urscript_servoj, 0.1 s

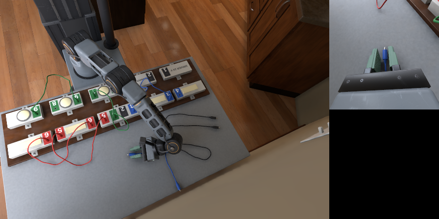R joints -21 72 41 -49 107 -52, 609 61 14, -23 -85 -47, -97 25 1, 22. Torso joints 403. Base. Camera 774 31 867, -33 26 -91, 41 91 11
servoj([-0.3588, 1.2496, 0.7225, -0.8523, 1.8634, -0.9068])
rq_move(194)
set_torso([0.403])
set_base([0.000, 0.000, 0.0000])

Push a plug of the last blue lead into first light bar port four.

servoj([-0.3567, 1.2553, 0.7251, -0.8506, 1.8549, -0.9021])
rq_move(196)
set_base([0.000, 0.000, 0.0002])
